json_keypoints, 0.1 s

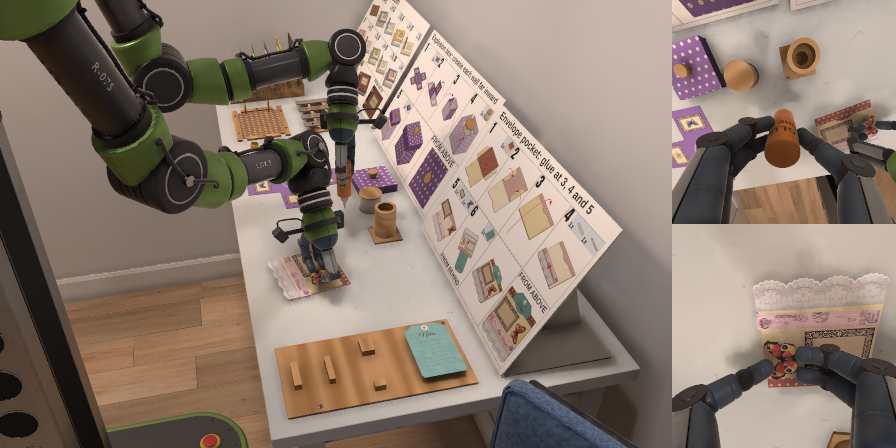R 423 31 799, 0 0 -100, -20 98 0, 20, tips 0 -18 130, 12 19 130, -12 19 130. L 507 198 913, 0 -1 -100, -31 -95 1, 21, tips 0 20 145, 12 -18 146, -12 -18 146. Base. Camera 258 -944 1609, 16 80 -57, 98 -21 -3
{"right": {"points": [423.9, 31.6, 918.7, 427.4, 11.6, 798.7, 419.2, 51.0, 798.7], "thumb": [0.0, -18.4, 129.8], "index": [11.5, 18.9, 130.0], "middle": [-11.5, 18.8, 130.1]}, "left": {"points": [506.7, 199.4, 1032.5, 500.5, 178.9, 912.7, 512.9, 217.8, 912.3], "thumb": [0.0, 20.0, 145.1], "index": [11.5, -18.1, 145.9], "middle": [-11.5, -17.8, 146.4]}, "base": [0.0, 0.0, 0.000]}

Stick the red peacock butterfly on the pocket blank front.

{"right": {"points": [423.1, 31.5, 907.0, 425.5, 19.4, 787.0, 420.3, 44.1, 787.1], "thumb": [0.0, -14.9, 128.3], "index": [11.5, 16.3, 129.7], "middle": [-11.5, 16.3, 128.8]}, "left": {"points": [506.9, 199.1, 1032.6, 502.9, 185.7, 912.7, 510.9, 210.6, 912.5], "thumb": [0.0, 4.5, 139.3], "index": [11.5, -5.4, 141.1], "middle": [-11.5, -5.5, 142.1]}, "base": [0.2, 0.0, 0.000]}
